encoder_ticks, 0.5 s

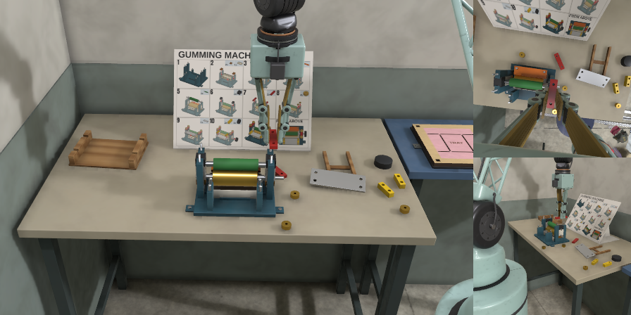R joints 56 26 115 -1 39 35, 394 -548 1012, -1 -1 -100, -100 0 1, 19. Torso joints 98. Base. Camera 468 509 1627, 1 -84 -55, -100 -2 1
2686,2348,3354,2033,2491,2444,19,98,0,0,2048

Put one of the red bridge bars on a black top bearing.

2689,2361,3363,2051,2469,2429,10,98,0,0,2048
